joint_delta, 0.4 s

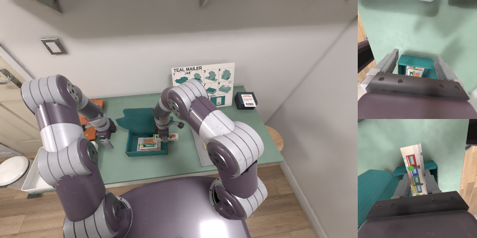R joints -27 29 44 76 -1 31 -55, 423 -8 114, -1 -1 -100, -99 13 1, 39. L joints 12 50 0 107 0 24 -110, 457 276 124, 0 0 -100, 99 -13 0, 94. Torso joints 759. Base. Head -10 54. Camera 15 -11 845, 57 -10 -81, -17 -98 0

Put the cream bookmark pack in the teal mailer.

R418641423360509573574490 L500500500500501501499500 B500500500
